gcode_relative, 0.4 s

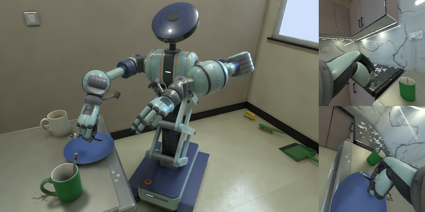R 748 -78 77, 10 -7 -99, 97 23 8, 0, tips 18 36 106, 19 53 108, 7 45 64, -10 43 57. L 783 148 210, 61 -43 -67, -79 -27 -55, 27, tips 15 -26 124, 23 -67 125, 6 -68 125, -10 -40 66. Camera 1265 417 586, -81 -33 -48, -38 93 0

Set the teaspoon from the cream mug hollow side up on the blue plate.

T1 G91 G1 X-0.4 Y-1.0 Z-24.1 A-0.8 B0.6 C0.6 S0.3
T2 G91 G1 X0.0 Y0.0 Z0.0 A0.0 B0.0 C0.0 S26.9
